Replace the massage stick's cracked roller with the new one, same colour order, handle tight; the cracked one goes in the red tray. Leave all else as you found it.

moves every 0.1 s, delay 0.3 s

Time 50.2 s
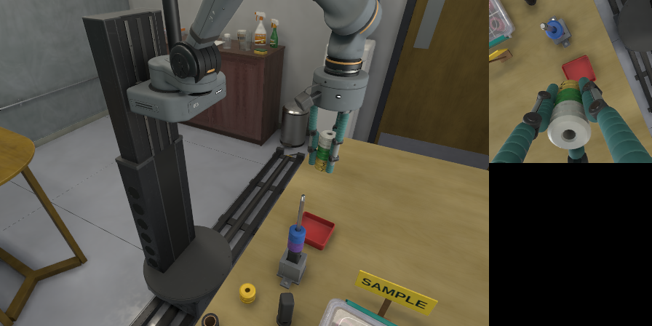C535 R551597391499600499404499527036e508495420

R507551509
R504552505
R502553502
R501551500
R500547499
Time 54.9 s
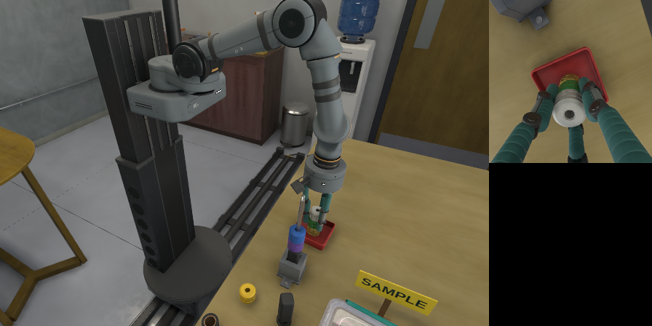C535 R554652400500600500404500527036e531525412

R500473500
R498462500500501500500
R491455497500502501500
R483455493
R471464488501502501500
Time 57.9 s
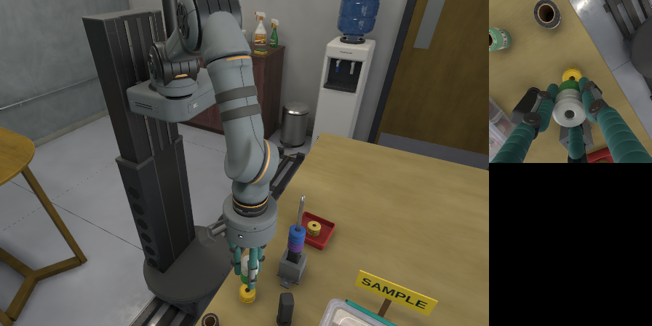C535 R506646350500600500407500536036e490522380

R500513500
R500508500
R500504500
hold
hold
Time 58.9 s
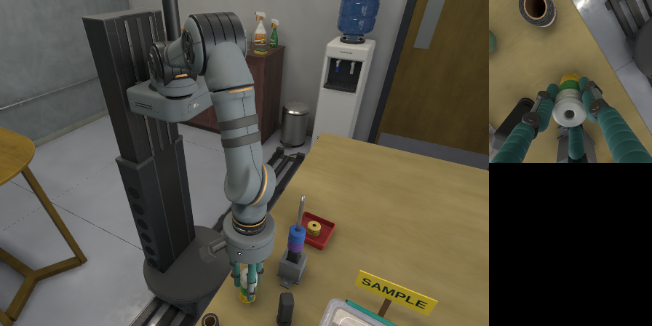C535 R506654350500600500407501536042e491529377

R500513500
R500517500
R501514500
R500509500
R500504500
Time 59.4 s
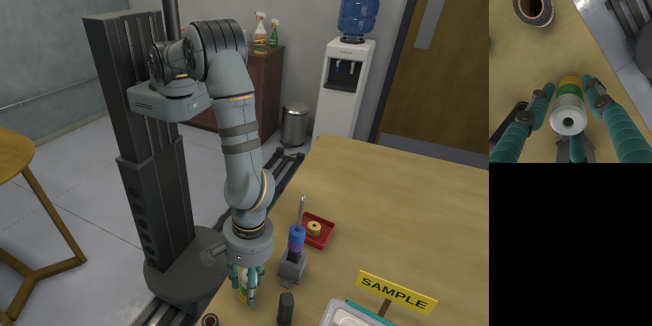C535 R506658350500600500407500536047e492533376

hold
hold
hold
R500500500500500500485
hold
hold
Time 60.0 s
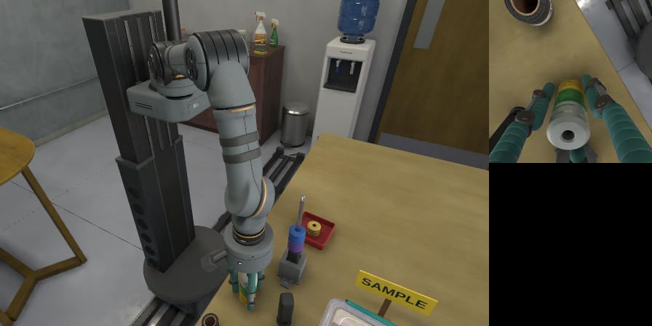C535 R506661350500600500407500536047e492535375

hold
hold
hold
R500499500
R500494500
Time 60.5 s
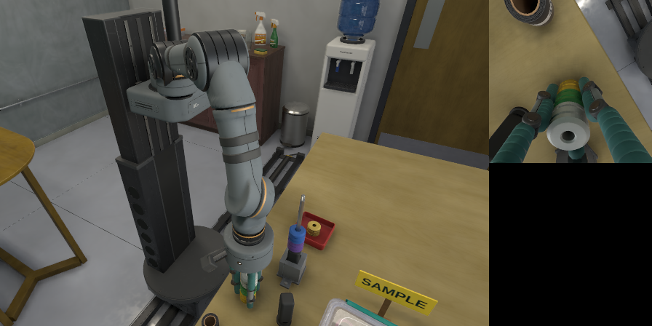C535 R506661350500600500407500536036e492535375

R500486500
R500473500500499500500
R500461500
R499453501501499501500
R500449501501498501500
R500448501
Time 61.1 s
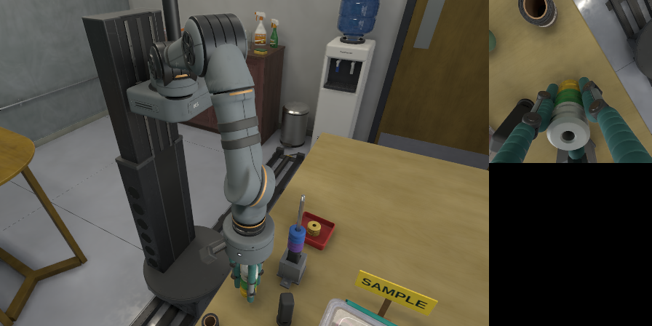C535 R506647350501600499406501535036e491526378

R501448501
R503447502500498500500
R505447504
R508448506501498501500
R513450508
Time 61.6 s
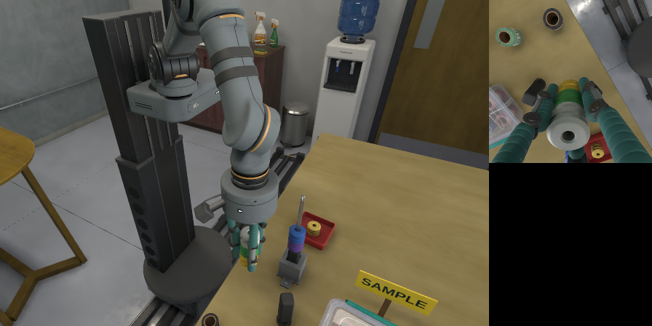C535 R507621350501600499406501533036e485507388

R519454511501498500500
R526459515
R534469521500498500500
R540480524500498501500
R542492524
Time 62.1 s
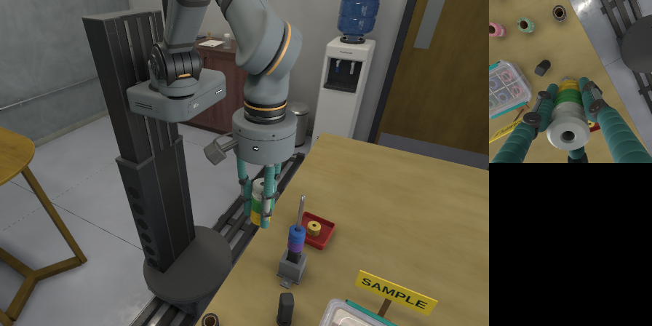C535 R517594356501600499405501530036e485496401

R537502522501499500500
R524508515
R512509507500499499500
R504506502
hold
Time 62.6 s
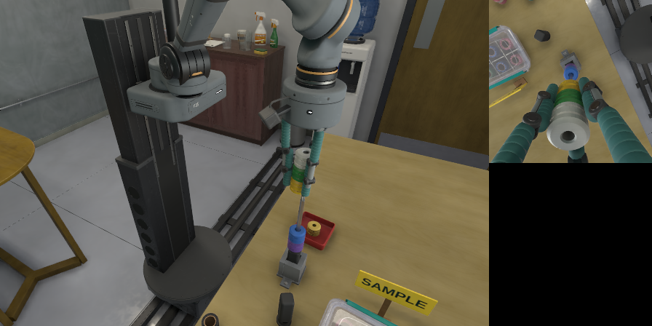C535 R534592367499600500404500527036e496497407

hold
hold
R499505500
R499510501
R499514500
R500517500
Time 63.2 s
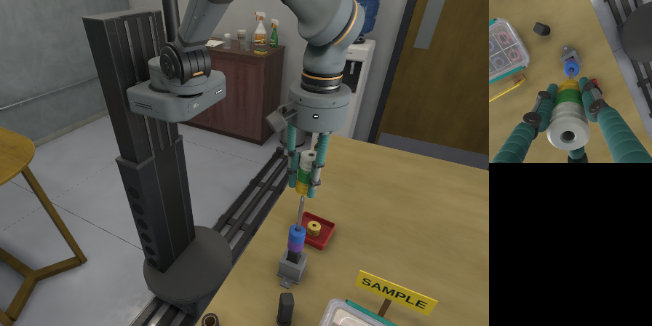C535 R535594367500600500404500527036e497497407

R500524500
R500531500
R500534499
R500534500
R500531500
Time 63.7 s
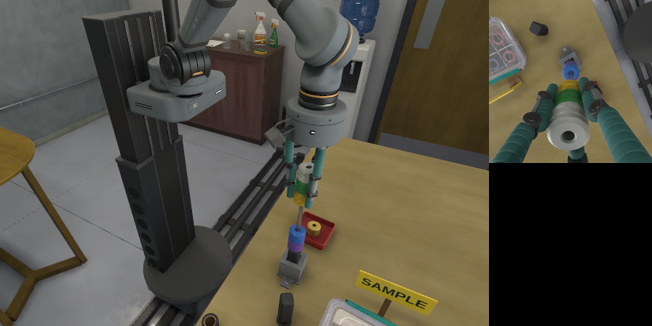C535 R534604367500600500404500527036e500501404

R500525500
R500517500
R500511500
hold
R500502500
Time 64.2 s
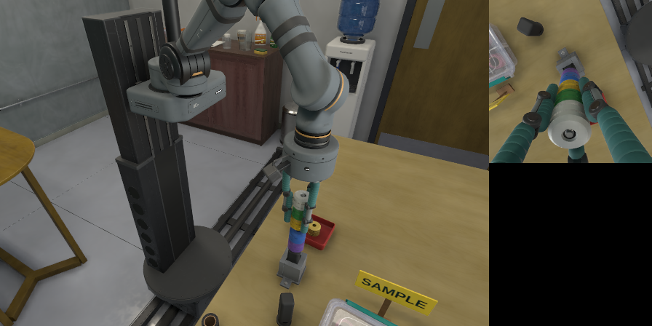C535 R534621367500600500404500527036e504507399

hold
hold
R500502500500500500514
hold
hold
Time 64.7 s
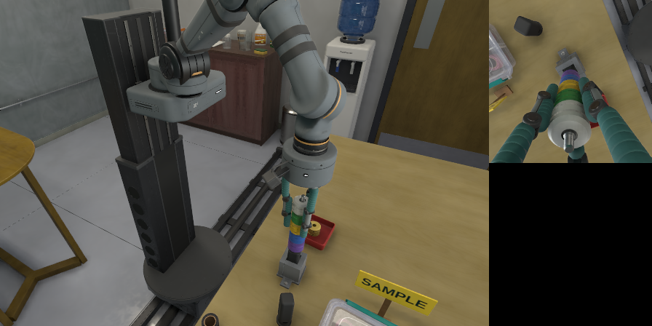C535 R535622367500600500404500527036e504508399

hold
hold
hold
R500496500
R500490500
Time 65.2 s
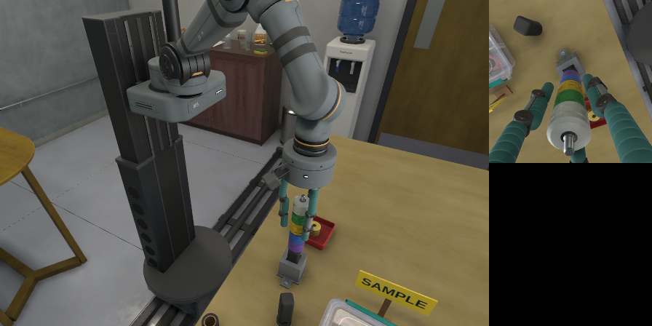C535 R534622367500600500404500527050e504508399

R500478500
R500463500
R500453500
R500449501
R498454495501500501510
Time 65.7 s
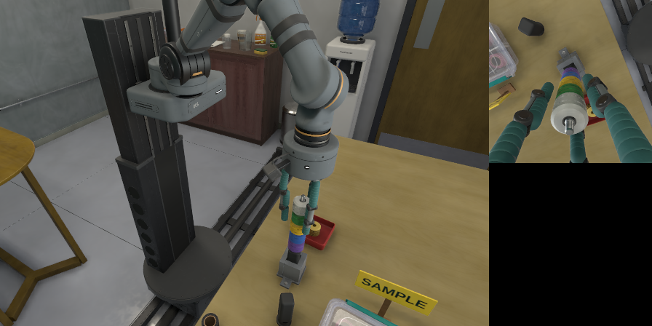C535 R535610367500600499404501527050e501503402

R496464485
R492480470
R489495456500500500500
R487512451
R488527455
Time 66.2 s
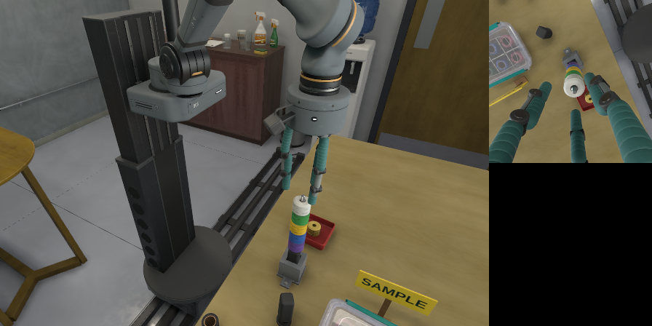C535 R533592361500600500404500527060e496499403

R491539465
R494547474
R496552482
R498555489
R499554493
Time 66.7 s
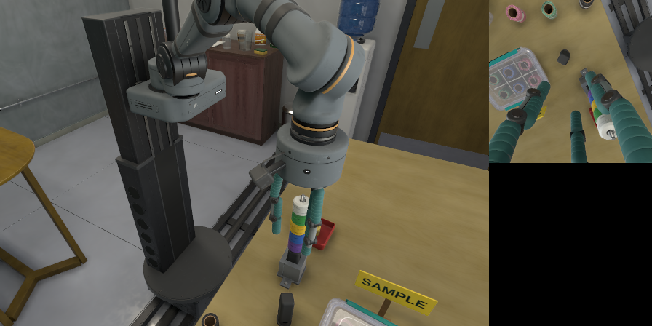C535 R528607340500600501404500527060e497515387

R500551497
R501541499
R501528500
R501515500
R500506500
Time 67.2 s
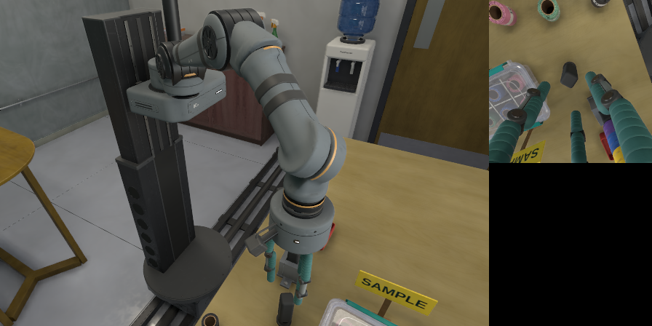C535 R527634337500600500404500527060e499530380

hold
hold
R500505500500498500500
R500512499500496500494
R501524499500495500500
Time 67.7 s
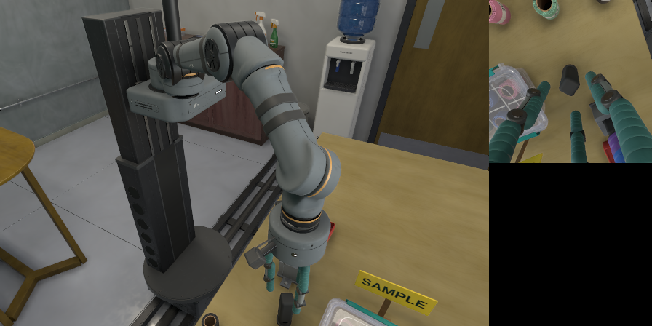C535 R527638337500600500404500527060e500533380

R501534499500495500500
R501538499
R500537499
R500528500
R500517500
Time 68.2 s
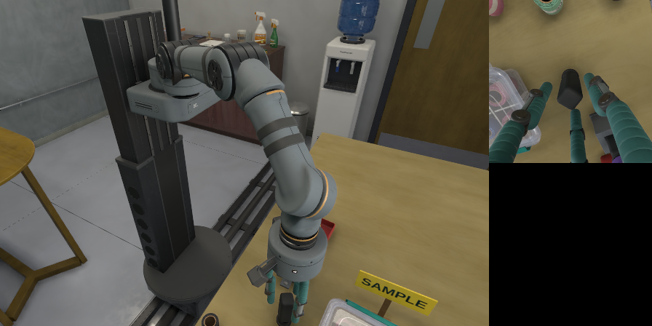C535 R527652337500600500402500520054e501544377

hold
R500502499
hold
R500500500
hold
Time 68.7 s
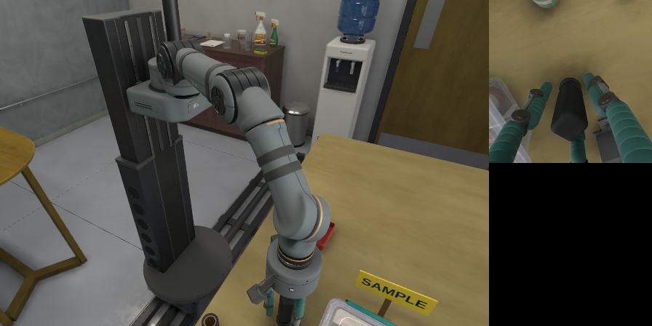C535 R527660337500600500402500520054e502551377

R500500500500499500474
hold
hold
hold
hold
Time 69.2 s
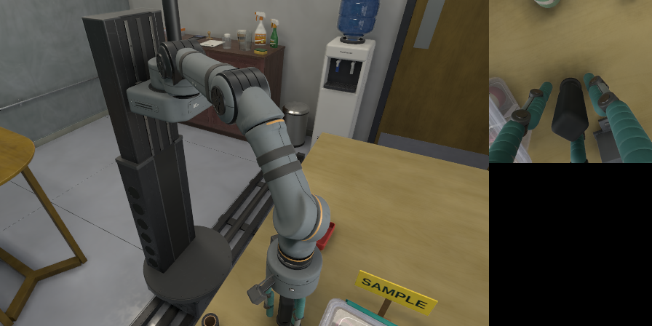C535 R527660337500600500402500519049e502551377

hold
hold
hold
R500499500
R500493500
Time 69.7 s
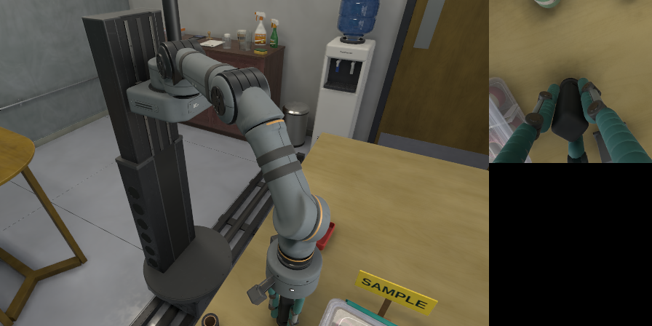C535 R527660337500600500402500519033e502551377

R500486500
R500473500500499500500
R500461501500497500500
R500453501501497501500
R499449501501497501500
R499448501501497501500
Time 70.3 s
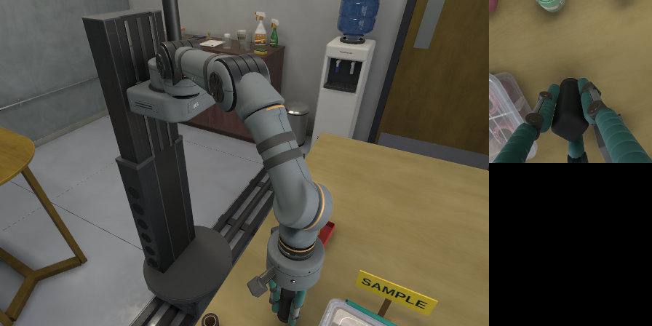C535 R527649336501600499401501517033e501541378

R500448502500497500500
R500448504500497500500
R500448506501496501500
R502449509501496501500
R504450513501496500500
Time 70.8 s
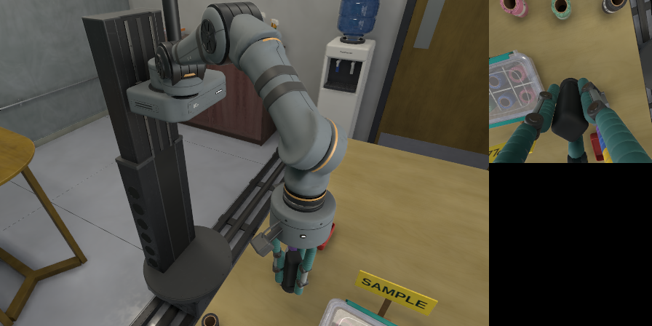C535 R527621337501600499401501511033e498522383

R506453521501496500500
R507458529501496501500
R510468537500496501500
R512480544500496501500
R512492545501496501500
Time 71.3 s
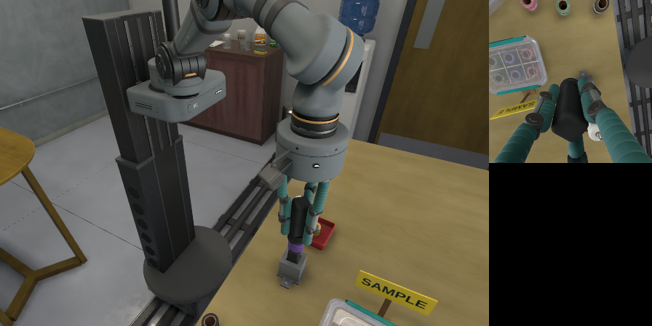C535 R530593348500600499400500503033e496507393

R511501540501497500500
R508508527501498500500
R504510514
R501507505
hold
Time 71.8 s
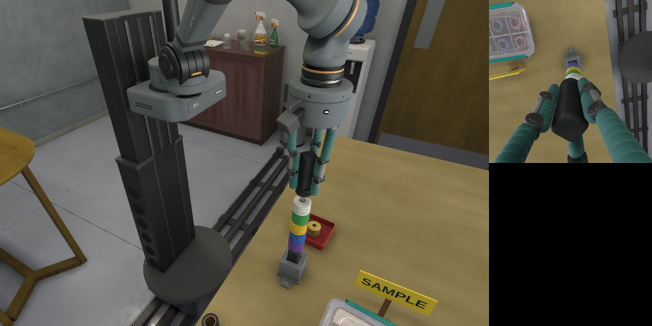C535 R535591367500600499400500498033e496497407

hold
hold
R500502499
R500504498
R500505498
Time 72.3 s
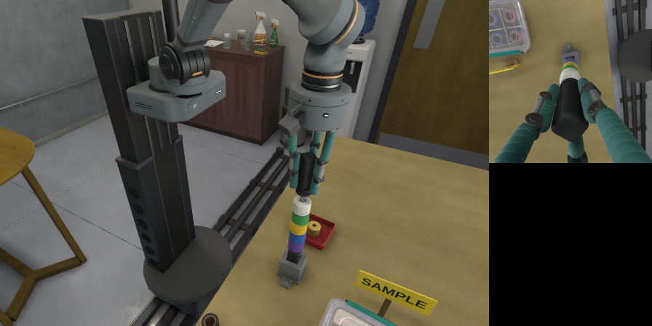C535 R535593368500600500400500498033e497497407

R500504499
R500504500
R500504500
R500505500500499500500
R500506500
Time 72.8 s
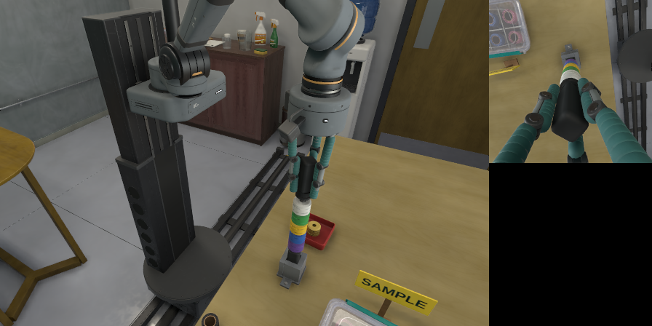C535 R535596367500600500400500498033e497498406

R500504500
hold
hold
R500502499500523500500
R500502499500546500500
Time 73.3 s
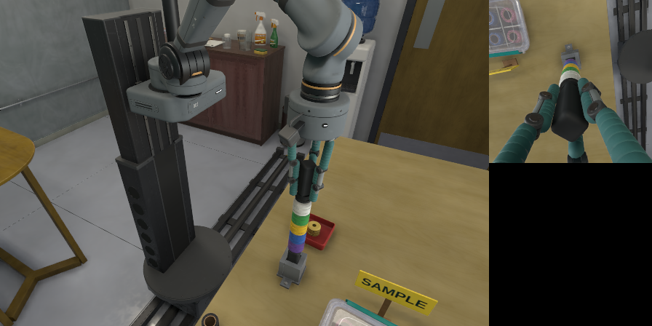C535 R535597368500600500400500497033e498498406

R501502499500554500500
R501502499500555499500
R501502499500555499500
R501502499500555499500
R501502498500555499500
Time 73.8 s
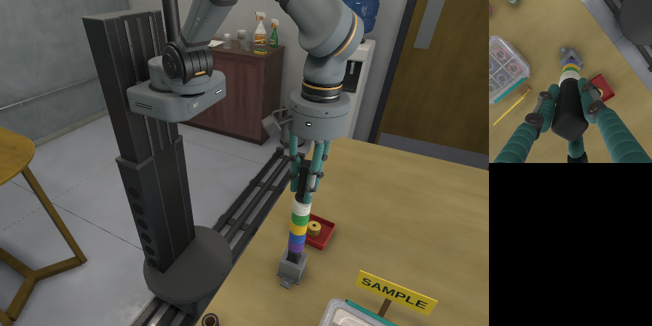C535 R535597367500600500424500565033e499498407

R500502498500555499500
R500502499500555499500
R500502499499555498500
R500502499499555499500
R499502499500555499500
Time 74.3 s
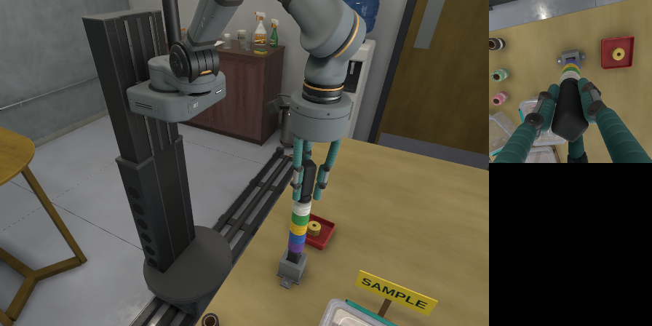C535 R535597367499600500516500599033e502498407

R499502499500555499500
R499502500499555499500
R500502500499555499500
R500502500499555499500
R500502500499555499500
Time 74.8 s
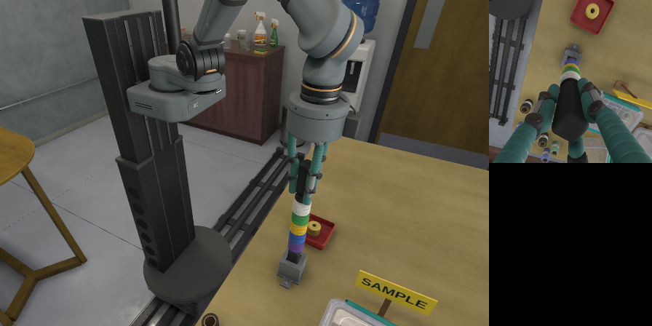C535 R534597367499600500596500528033e503498409

R500502500499555499500
R500501501499556499500
R500501501499556499500
R500501500499555499500
R501501500499554499500
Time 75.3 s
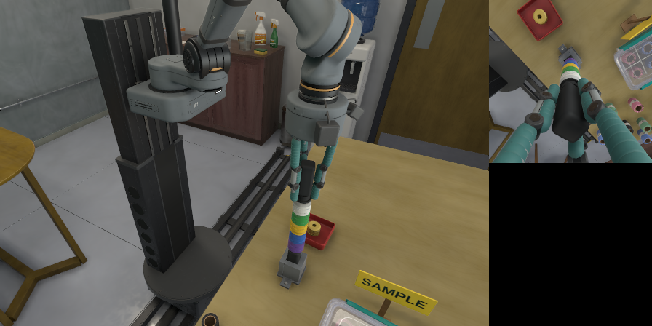C535 R534597367500600500580501440033e505499412

R501501500499555499500
R501501500499556499500
R501501500499555500500
R501501501499555500500
R501501500499555500500
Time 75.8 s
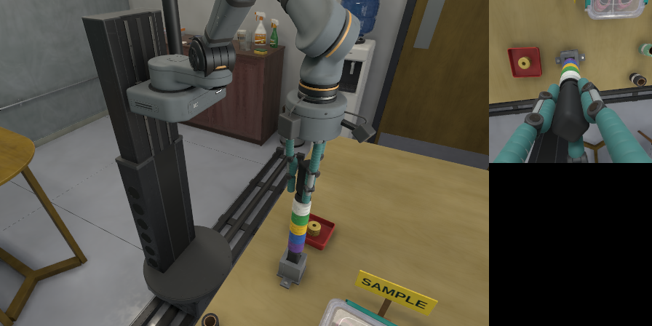C535 R534597368500600501480501402033e507500414

R501501500499551500500
R501501500499532500500
hold
hold
R500501499500500500500
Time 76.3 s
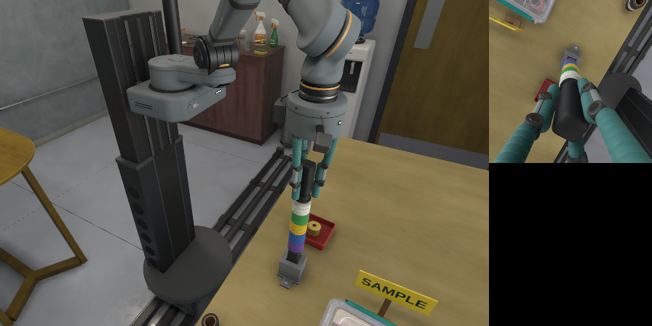C535 R535598368500600500416500446033e508501416

hold
hold
R500501500499500500517
hold
hold
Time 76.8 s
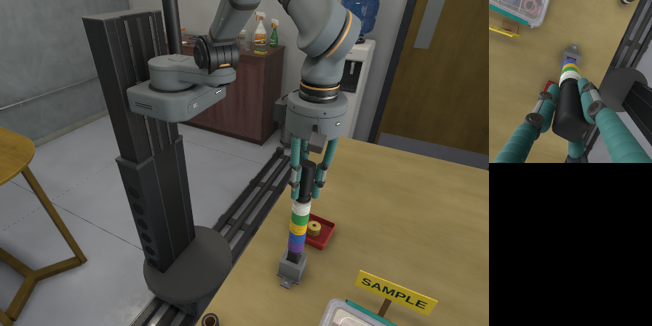C535 R535598368500600500416500446033e508502416

hold
hold
hold
R500500500500496500500
R500500500500477500500
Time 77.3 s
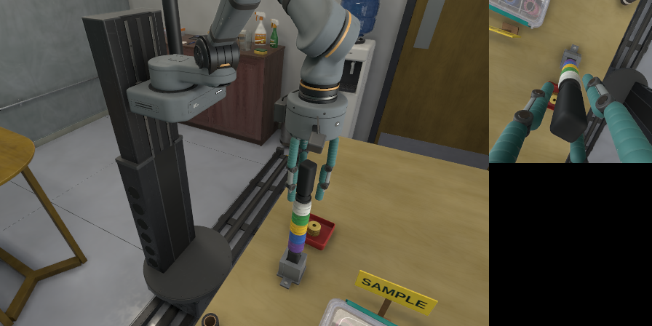C535 R535598368500600500416500446050e508501416

R500500500500457501500
R500500499500447501500
R500500499500445501500
R500500500500445500500
R500500500500446500500e494495494
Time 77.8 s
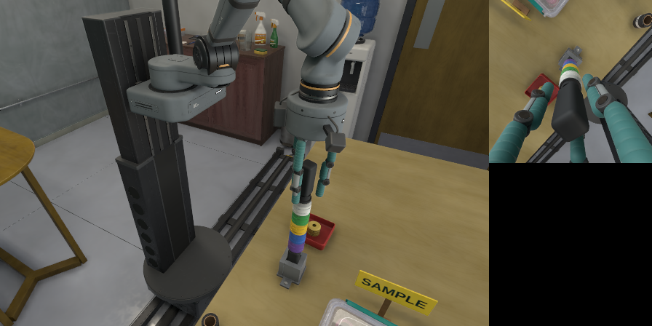C535 R535598368500600500456500410050e508501415

R500500500500446500500
R499500499500445500500
R500500500500445501500
R500500500500446501500
R500500500500446500500
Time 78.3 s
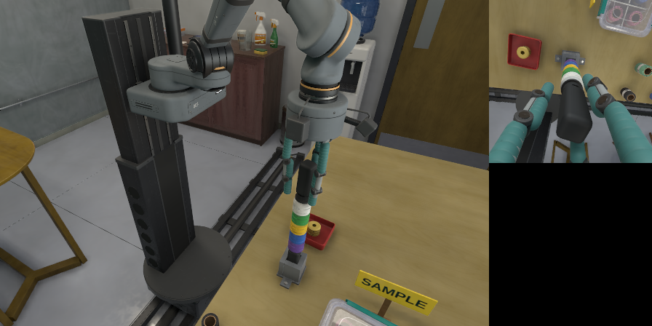C535 R534598368500600499563500422050e505498413

R500500499501446500500
R500499500501445501500
R500500500500445501500
R500500500500446500500
R499500500500446500500
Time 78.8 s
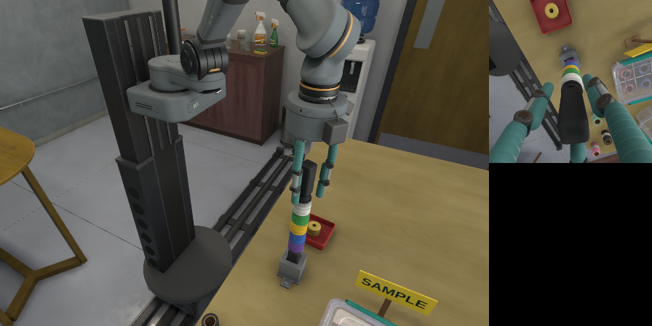C535 R535598368500600500600500503050e503498411

R499500499500446500500
R500500499500446500500
R501500500500445501500
R500500500500445501500
R500500500500445501500
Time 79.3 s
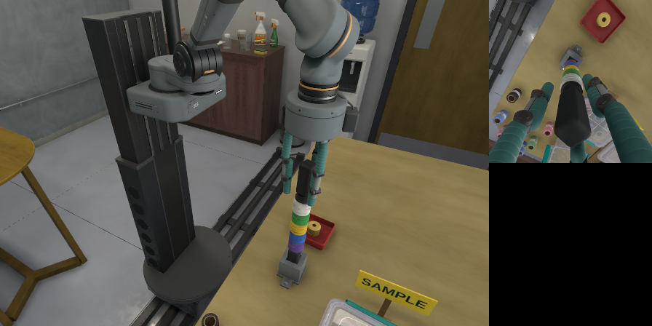C535 R534598367500600499550500587050e501497409

R499500500500445500500
R499500500500446500500
R500499500500446501500
R500500500500446501500
R500500500500446501500
